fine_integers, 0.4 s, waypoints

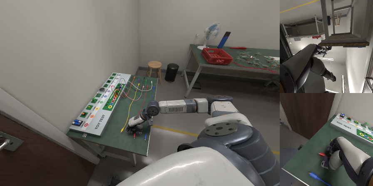R 353 -131 766, -29 20 -93, 57 82 0, 10, tips 18 29 107, 17 65 108, 7 44 74, -10 40 66, -21 39 60. L 92 277 676, 68 -20 70, -24 85 47, 96, tips 15 12 123, 21 -106 124, 4 -106 125, -13 -107 122, -28 -104 102. Base. Head -30 44. Camera 121 -41 1376, 62 -35 -70, -50 -87 0
35280,-13116,76557,-8387,-26591,-1531,1010,1770,2933,10680,1748,6500,10769,652,4385,7390,-956,4017,6596,-2124,3876,5976,9245,27738,67567,3856,7000,4180,9600,1505,1198,12309,2111,-10565,12424,399,-10619,12530,-1255,-10691,12154,-2815,-10436,10223,0,0,0,-5189,7759

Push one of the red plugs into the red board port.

34673,-12760,74428,-8227,-25899,-1802,986,1683,2870,10622,1700,6525,10748,650,4395,7409,-963,4081,6509,-2108,3878,5988,9251,27751,67551,3855,7003,4184,9600,1502,1196,12309,2112,-10564,12424,399,-10618,12530,-1257,-10691,12154,-2817,-10435,10223,2,3,2,-5170,7762
